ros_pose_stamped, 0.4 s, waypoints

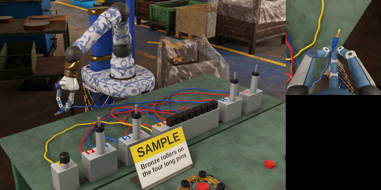R 307 -490 77, 1 -27 -96, -100 -2 -1, 0, tips 0 -12 147, 6 4 148, -2 5 143. Base. Camera 1649 -1074 764, -72 56 -40, 61 79 -1
pose: {position: {x: 0.3065, y: -0.4904, z: 0.0771}, orientation: {x: 0.709, y: -0.692, z: 0.101, w: 0.094}}
gripper: {position: 0.0001}
thumb: {thumb_x: 0.0000, thumb_y: -0.0118, thumb_z: 0.1472}
index: {index_x: 0.0062, index_y: 0.0040, index_z: 0.1480}
middle: {middle_x: -0.0019, middle_y: 0.0046, middle_z: 0.1431}
base: {forward: 0.0000, left: 0.0000, turn_left: 0.000}

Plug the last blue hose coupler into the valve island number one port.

pose: {position: {x: 0.3420, y: -0.4000, z: 0.1076}, orientation: {x: 0.781, y: -0.609, z: 0.119, w: 0.075}}
gripper: {position: 0.0472}
thumb: {thumb_x: 0.0000, thumb_y: 0.0248, thumb_z: 0.1192}
index: {index_x: -0.0344, index_y: -0.0200, index_z: 0.1015}
middle: {middle_x: 0.0296, middle_y: -0.0170, middle_z: 0.1081}
base: {forward: 0.0001, left: 0.0000, turn_left: 0.000}
